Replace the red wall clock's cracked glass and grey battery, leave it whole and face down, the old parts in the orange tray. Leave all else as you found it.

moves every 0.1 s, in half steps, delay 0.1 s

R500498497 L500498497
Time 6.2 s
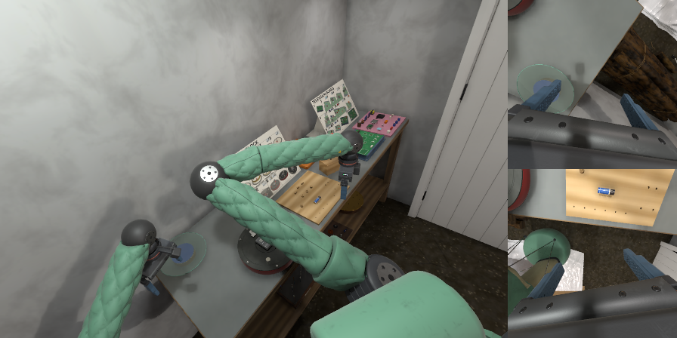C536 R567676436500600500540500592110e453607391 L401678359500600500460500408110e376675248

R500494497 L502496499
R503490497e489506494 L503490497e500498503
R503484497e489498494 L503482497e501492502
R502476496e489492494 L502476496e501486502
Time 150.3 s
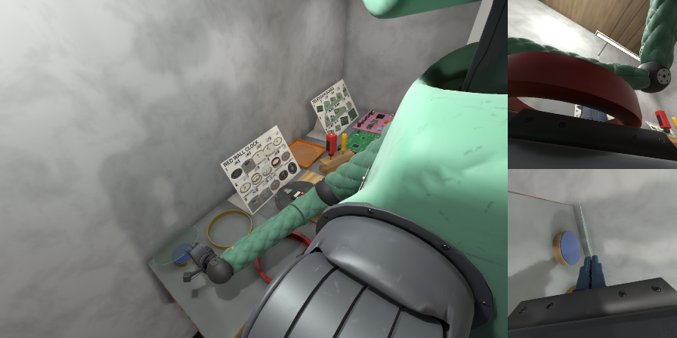C536 R403694394425529560477404518001e553670428 L511709386475412541585500552000e495695258

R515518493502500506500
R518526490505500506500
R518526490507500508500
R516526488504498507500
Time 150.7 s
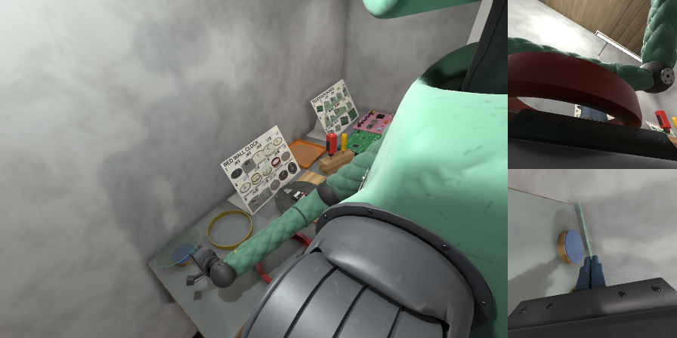C536 R405699393425525561480403516001e555672425 L511709386475412541585500552000e495695258

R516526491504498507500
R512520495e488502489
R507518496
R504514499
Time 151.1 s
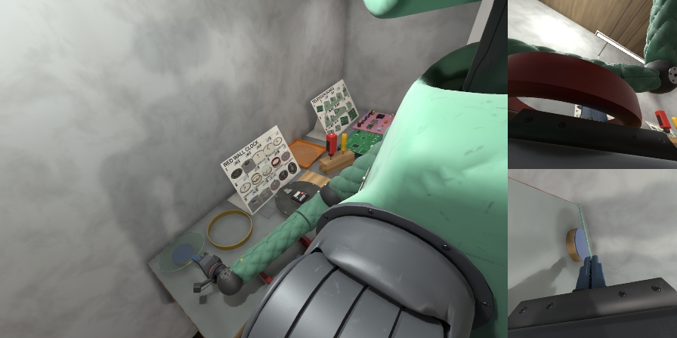C536 R408704391423521561484402514001e557673425 L511709386475412541585500552000e495695258

R504514499500500500514
R503510500500500500509
hold
hold
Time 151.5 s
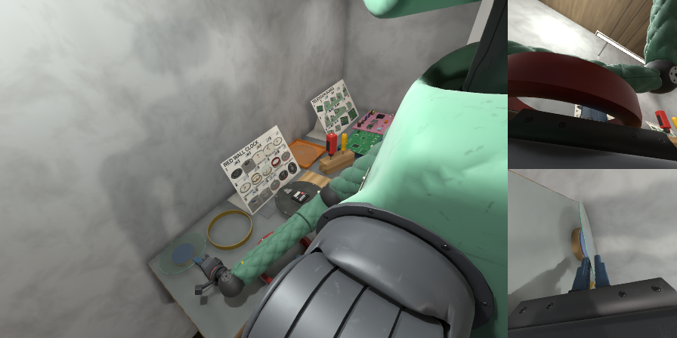C536 R408707391423521561484402514012e557674424 L511709386475412541585500552000e495695258

R503498500500500500505
R500504500492500491500
R498512501486500481514
R498518501482500476500
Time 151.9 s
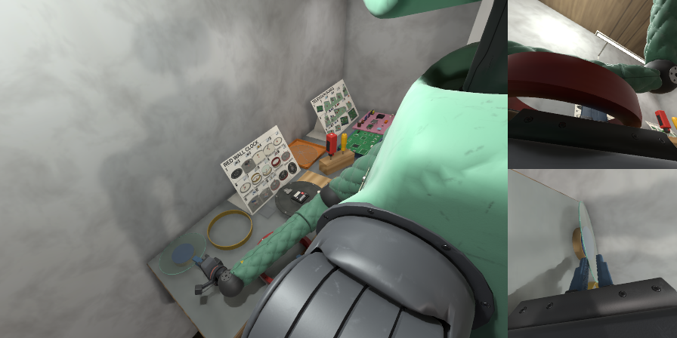C536 R408708391424525560481403516015e557674424 L511709386475412541585500552000e495695258

R498520501481500475500e473492497
R498518501484500479500
R500514503488500486500
R503516500491500489500
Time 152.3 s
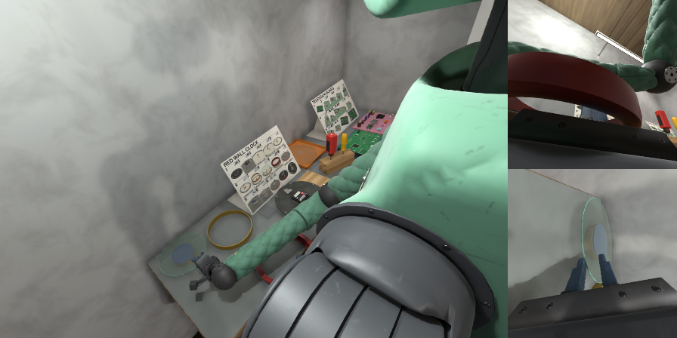C536 R407713392431547555463412529024e555673424 L511709386475412541585500552000e495695258

R503514500493500492500
R503508500496500495500
R503502500
hold
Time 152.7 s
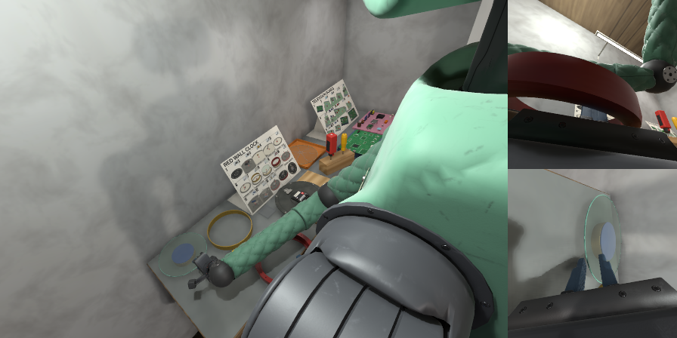C536 R407715392433552553459415533024e555673424 L511709386475412541585500552000e495695258

hold
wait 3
R494502505
R489506509
R489500509
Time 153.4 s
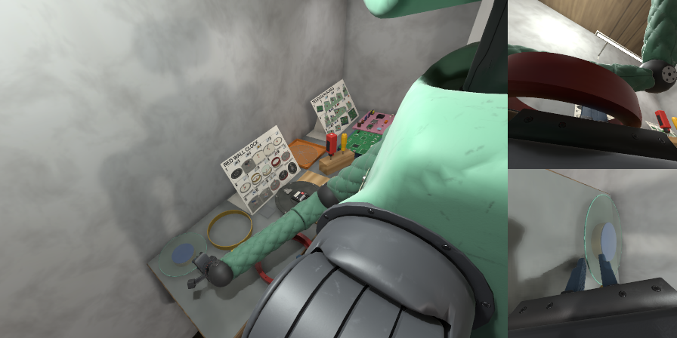C536 R405716393433553553459415533024e553673423 L511709386475412541585500552000e495695258

R495492507501500502500
R498484504504500505500
R500476503508502509500
R500466503513502515500
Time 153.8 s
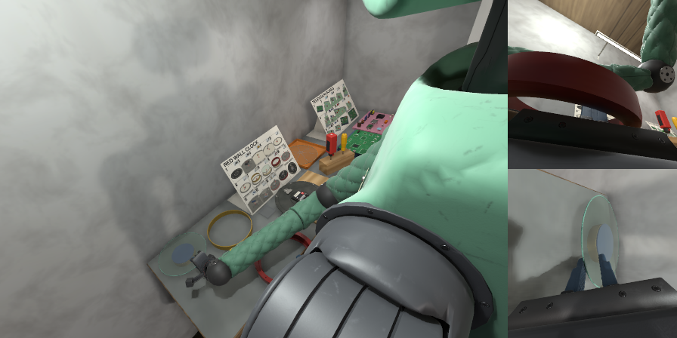C536 R404713394432549555462413531024e553672424 L511709386475412541585500552000e495695258

R501458502516500521475e486494502
R501464502517498522500
R500474500514498519500
R502486499509500511500
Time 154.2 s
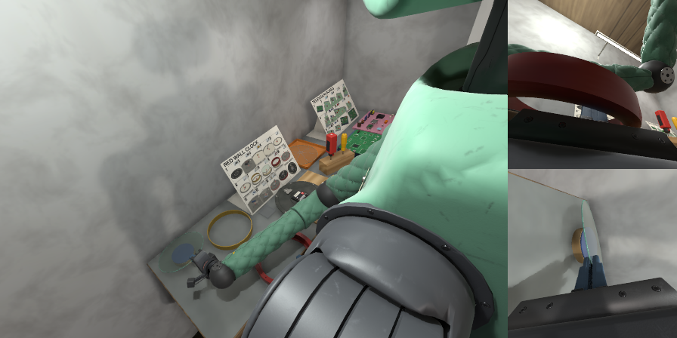C536 R403706394426531559476405519002e554672425 L511709386475412541585500552000e495695258

R503494497503500503500
R505472496
R507452496
R507446496
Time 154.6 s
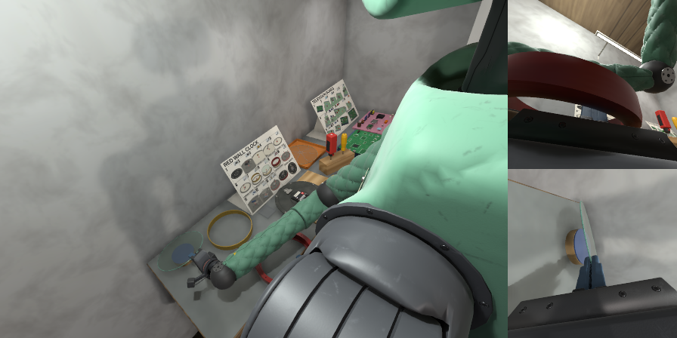C536 R404700393425530559477405519001e554671426 L511709386475412541585500552000e495695258

R509452498
R506472498
Re480494499
R503498500
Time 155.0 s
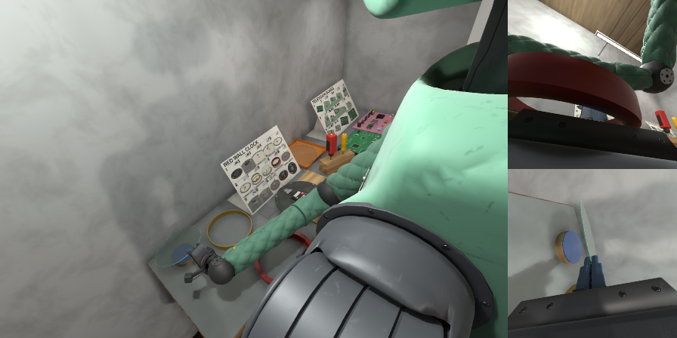C536 R405694393425530559477405519001e554671427 L511709386475412541585500552000e495695258

hold
hold
hold
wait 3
R545496500500494503500
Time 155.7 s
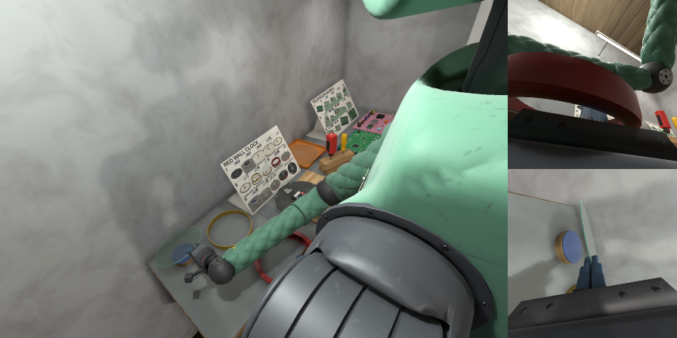C536 R405694393425530559477405519001e554670428 L511709386475412541585500552000e495695258

R588494501498486504500
R613494502495482504500e593490555
R622492503494482505500e598482558
R626496502495480504500e604476558
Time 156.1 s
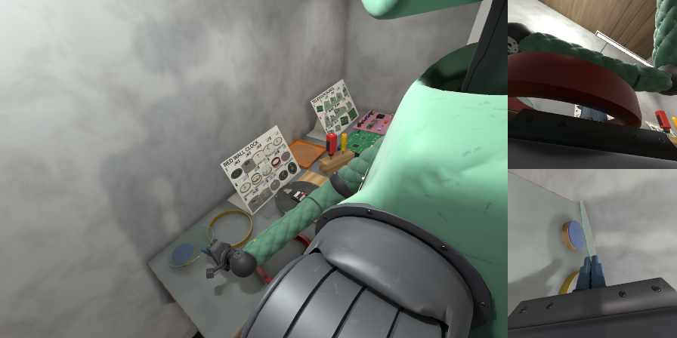C536 R427693393418530549476405519001e576668439 L511709386475412541585500552000e495695258

R622496500495480504500e602472554
R622494500494480502500e607466550
R622494500494480502500e607460547
R625496500495480504500e607452545
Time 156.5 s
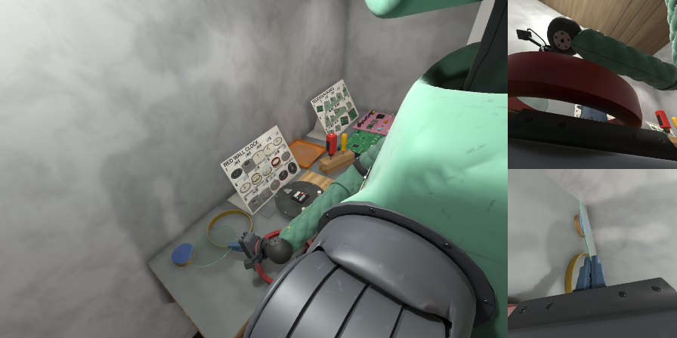C536 R453692393411531534475405520001e602661450 L511709386475412541585500552000e495695258

R628494501494482505500e609446540
R626494502494482505500
R628496501494480502500
R625494500494480502500
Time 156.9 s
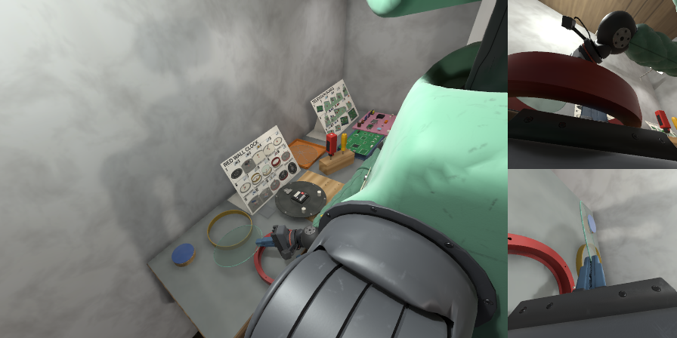C536 R477691392407530522474406521001e622651456 L511709386475412541585500552000e495695258

R625494500494480505500e605420523
R628494501494480505500
R623496502494480502500
R608500499494482502500
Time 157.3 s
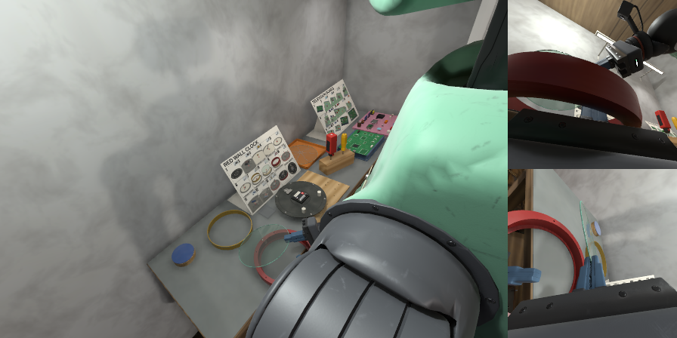C536 R507690392404529504472406521001e654628460 L511709386475412541585500552000e495695258

R585506500497486503500
R549518502
R523528502
R507520499
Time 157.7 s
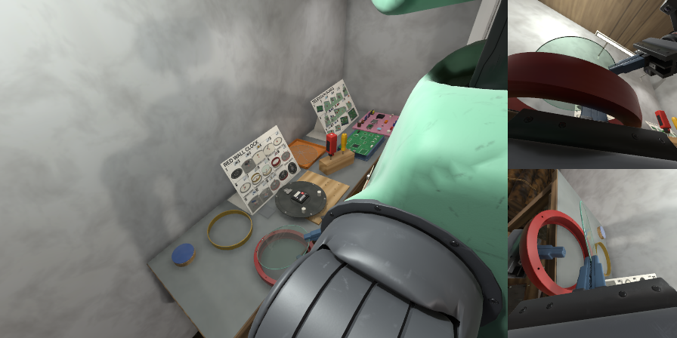C536 R518692392404529497471406521001e663620460 L511709386475412541585500552000e495695258

R503506500498500501500
hold
hold
hold
hold
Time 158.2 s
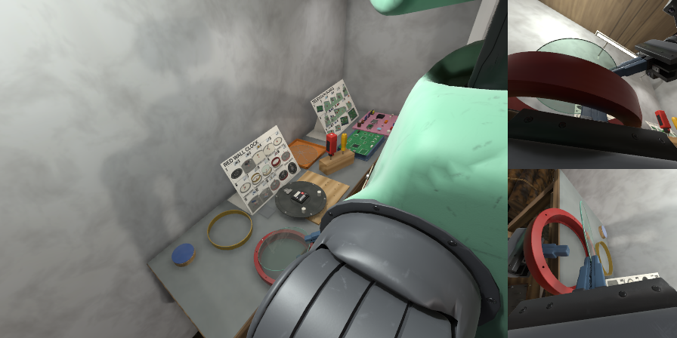C536 R518694392404529497471407521001e663621459 L511709386475412541585500552000e495695258

hold
R506510500
R507522499e484514503
R506528500
R503530500
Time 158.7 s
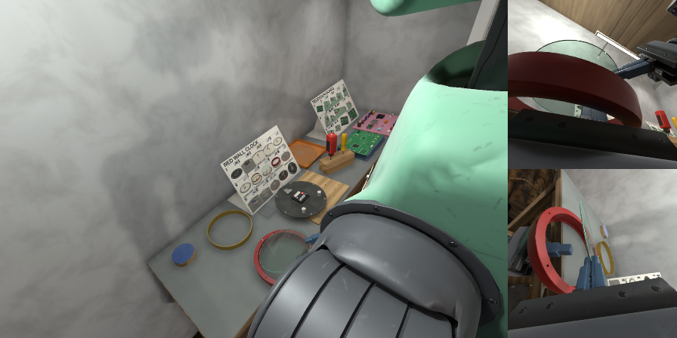C536 R519697392404529497472407521001e662622459 L511709386475412541585500552000e495695258

R503528500
R503528500
R498520501
R494512505500500503500
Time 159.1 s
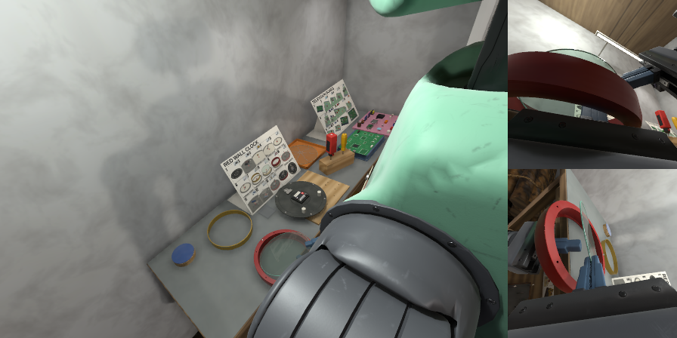C536 R519704392404529497471407521001e660626458 L511709386475412541585500552000e495695258

R497510505501500504500
R501512502502500506500
R504512499505502509500
R506512498507502508500
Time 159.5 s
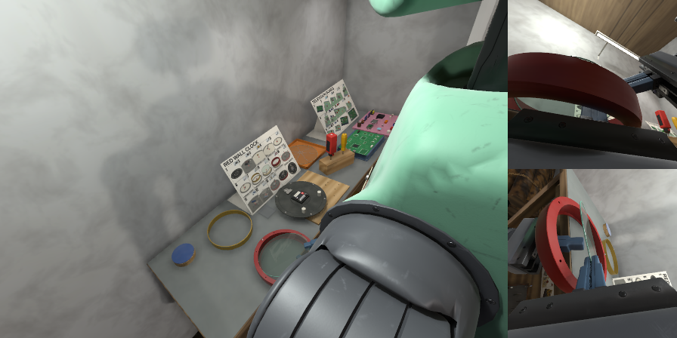C536 R518706393403526498474406520001e660628457 L511709386475412541585500552000e495695258

R506508498
hold
R503500500500500503500
hold
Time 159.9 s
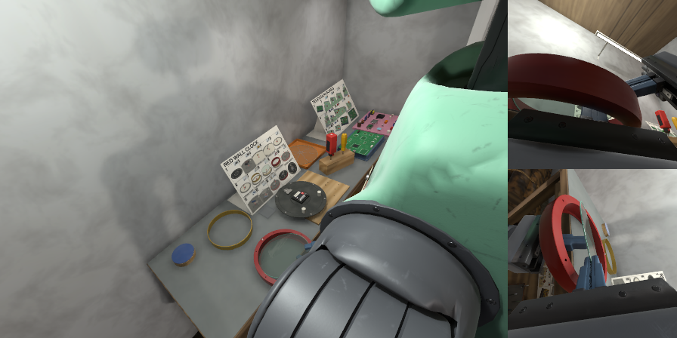C536 R518708392403524499476405518001e659630456 L511709386475412541585500552000e495695258

hold
R503500500500500500515
R503500500500500500511
hold
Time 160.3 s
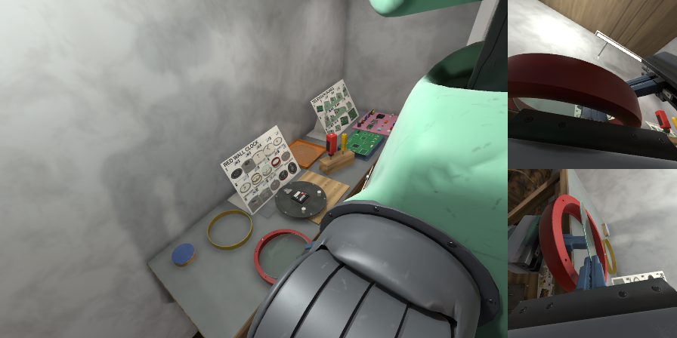C536 R518708392403524499476405518002e659630456 L511709386475412541585500552000e495695258

hold
R507498499
R527492500
R544482505
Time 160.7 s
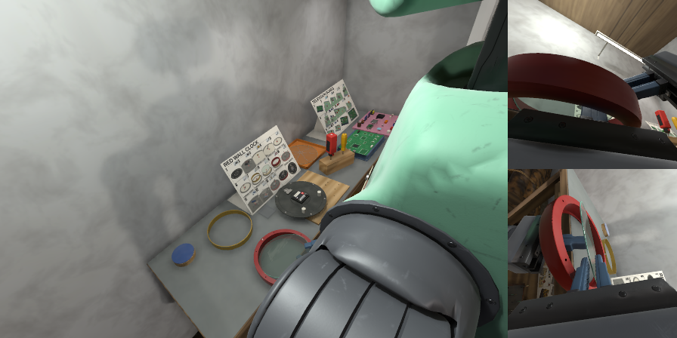C536 R520707392403524499476405518012e661628456 L511709386475412541585500552000e495695258

R518470511498504489500
R479458518493510477500e487480522
R458452518492510472512e465486530
R453454519492510472500e452490533
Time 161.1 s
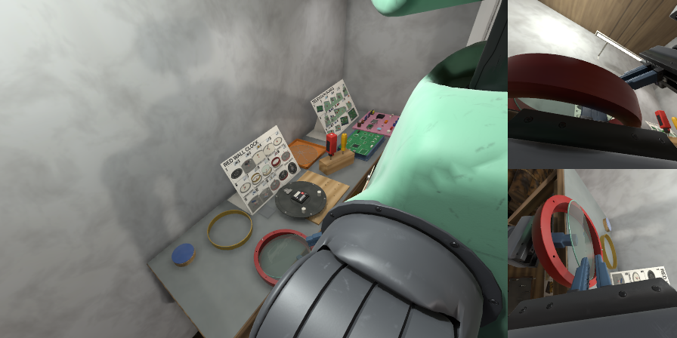C536 R518699396407537503464410523018e661622460 L511709386475412541585500552000e495695258

R450454519492512472500e439494540
R448452519492512472500 L503500500
R442454521491512468500 L504506499
R437456522491512465500 L506512498
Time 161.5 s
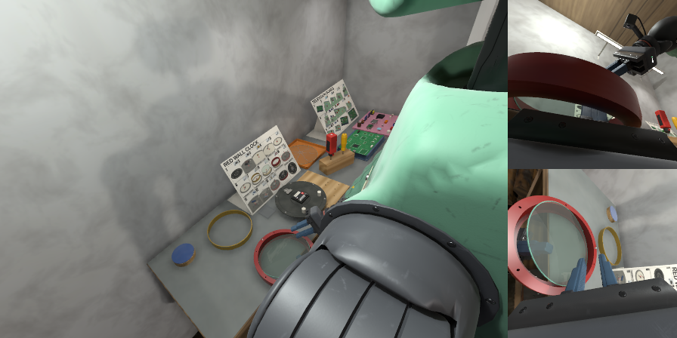C536 R508690400416554507451419532024e652621466 L511710386475412541585500552000e495695258

R433464524489514462500 L506516498
R426480527487516458500e353496548 L507516499
R419498528488518452500 L507518499
R416518528486518451500 L504520499
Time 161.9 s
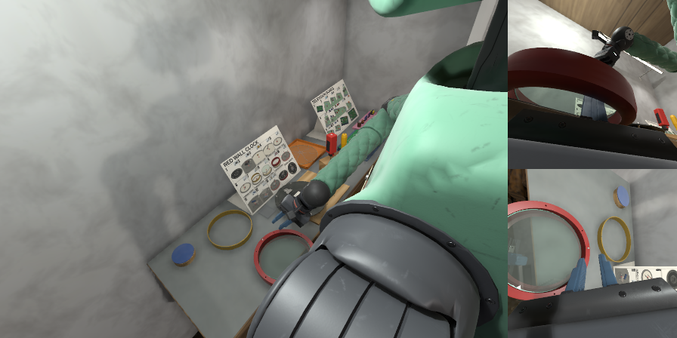C536 R489684407440580510432443546024e620620478 L512714385475412541585500552000e496696260

R414540529486520451500 L504520499
R417560530488520452500 L507518499
R419574528486518454500 L507516499
R424578526488518455500
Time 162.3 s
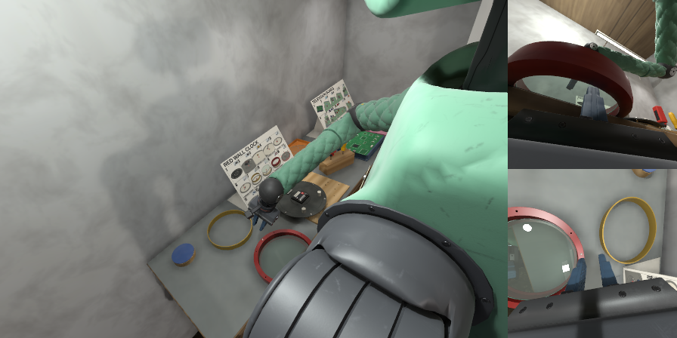C536 R470696413474596506424476561024e589623479 L512718385475412541585500552000e498696262

R433570521490516461500e372522471
R448554516492512470500
R465536512494508478500
R487518506496504490500
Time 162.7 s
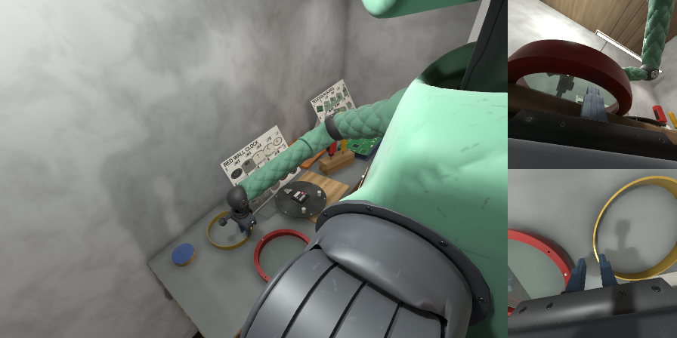C536 R457709417499600501427499569024e570627474 L512719385475412541585500552000e498696262

R498504501
hold
hold
hold
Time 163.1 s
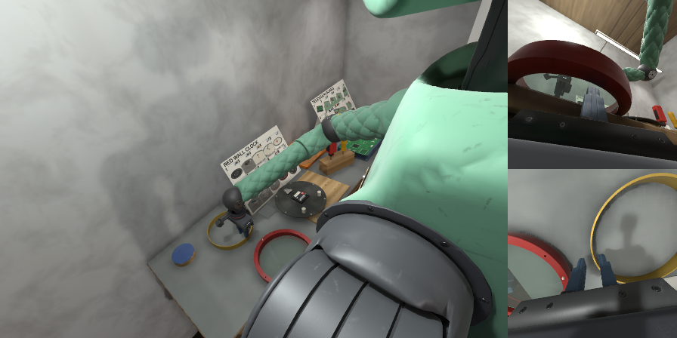C536 R457709418499600500428500569024e569627474 L513719385475412541585500552000e498696262

hold
R501502502 L498500501
L498502501
hold
hold
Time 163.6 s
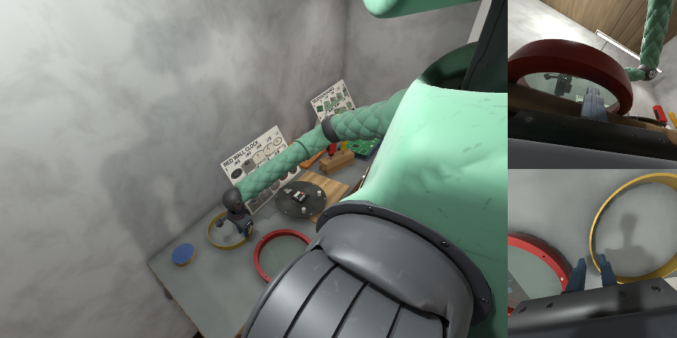C536 R457710418499600500428500569024e568627474 L512719385475412541585500552000e498696263

hold
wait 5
R504498499 L503498500
hold
hold
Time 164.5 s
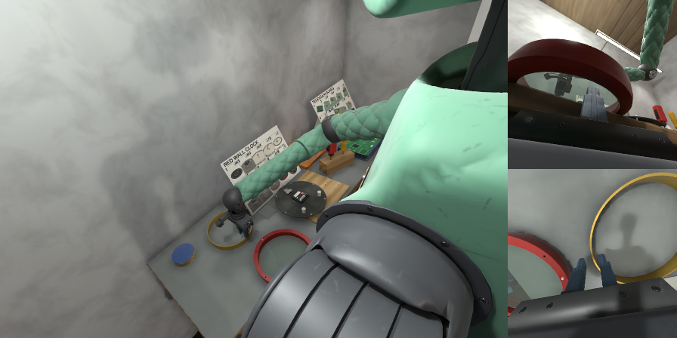C536 R457710418499600500428499569024e569627474 L512719385475412541585500552000e498696263

hold
R502524499
R503546497502500499500
R503544497
R503528500500500500500
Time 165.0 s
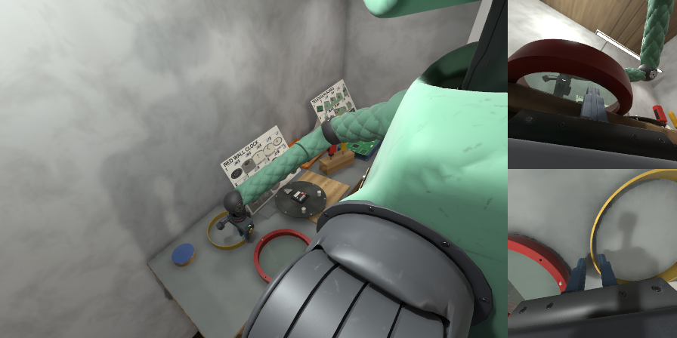C536 R457716417500600501428500569024e568631472 L512719385475412541585500552000e498696263

R504514499
hold
hold
R503498500500500500476
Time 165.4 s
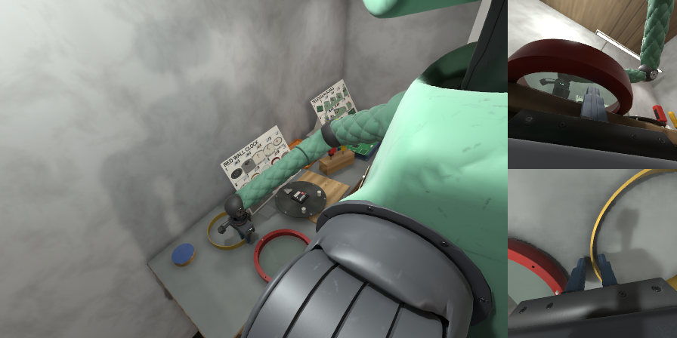C536 R457719417500600500428500569024e568631471 L512719385475412541585500552000e498696263

hold
hold
hold
R503496500
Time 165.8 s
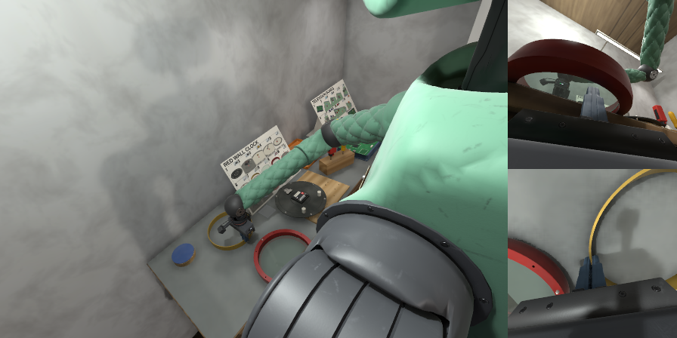C536 R457719417500600500428500569002e568631471 L512719385475412541585500552000e498696263

R503476500
R503456500
R502452499
R502462499e480484504
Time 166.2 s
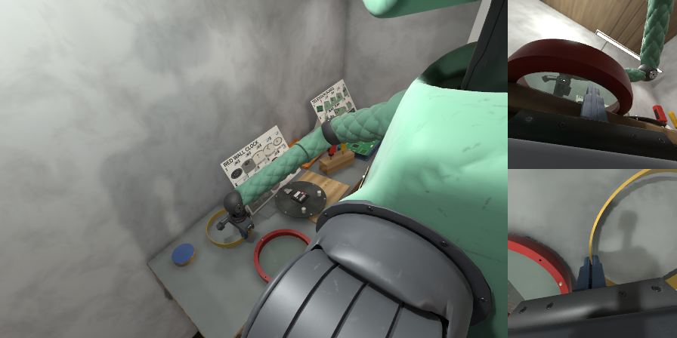C536 R457712417500600500428500569002e568629473 L512719385475412541585500552000e498696263

R503478500
hold
R503500500
hold
R506494498
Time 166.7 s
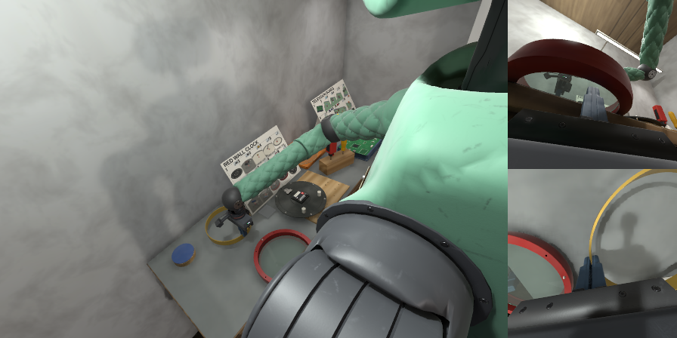C536 R457709417500600500428500569002e568627474 L512719385475412541585500552000e498696263

R528478484500498500500
R553458467499498498500
R573442456497496497500
R583436446497494497500
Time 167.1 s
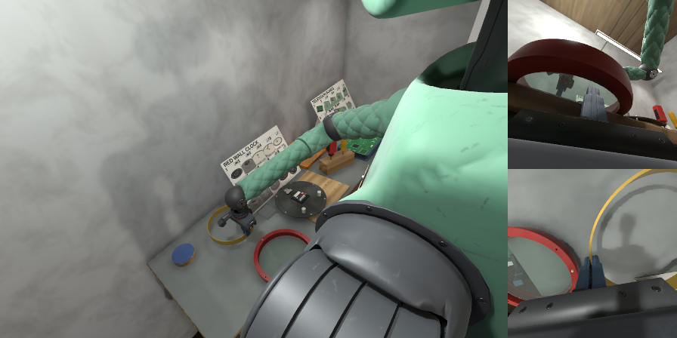C536 R464702412501600500427501568002e574625476 L512719385475412541585500552000e498696263

R586438444497496497500
R592444441496496495500e522488510
R595462439496494495500e521494506
R600480435496494495500e524506500
